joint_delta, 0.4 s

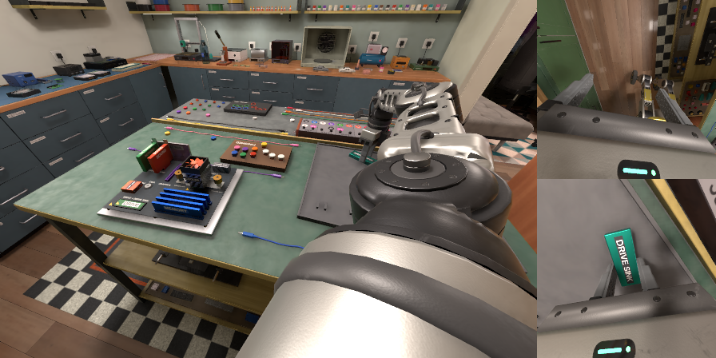R joints 69 92 -103 29 -59 75 -54, 147 -787 27, 0 0 -100, -23 -97 0, 36. L joints 136 68 -106 94 -70 115 -152, 381 384 317, 0 0 -100, 0 -100 0, 110. Torso joints 414. Base. Head -55 40. Camera 89 -70 437, 44 -63 -64, -82 -57 0

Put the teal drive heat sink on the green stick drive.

R522519554517431531515490 B500500500
